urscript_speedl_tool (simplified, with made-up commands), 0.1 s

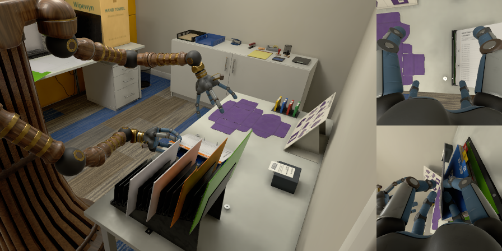R -8 791 1103, 99 1 -16, 7 86 51, 30, tips 0 -24 179, 26 0 179, 0 26 179, -23 -1 178. L 193 657 1275, 50 84 -19, 11 -28 -95, 195, tips 0 110 179, 110 0 179, 0 -110 179, -110 0 179. Base. Camera 896, 3 53 85, 100 -6 0

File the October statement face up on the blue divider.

right: speedl(in_tool([0.003, 0.014, -0.010, -0.24, 0.04, 0.03]), a=5)
right: rq_move(213)
right: set_thumb([0.000, 0.000, 0.000])
right: set_index([0.000, 0.000, 0.000])
right: set_middle([0.000, 0.000, 0.000])
right: set_ring([0.000, 0.000, 0.000])
left: speedl(in_tool([0.000, 0.000, 0.000, 0.00, 0.00, 0.00]), a=5)
left: rq_move(0)
left: set_thumb([0.000, 0.000, 0.000])
left: set_index([0.000, 0.000, 0.000])
left: set_middle([0.000, 0.000, 0.000])
left: set_ring([0.000, 0.000, 0.000])
set_base([0.000, 0.000, 0.00])
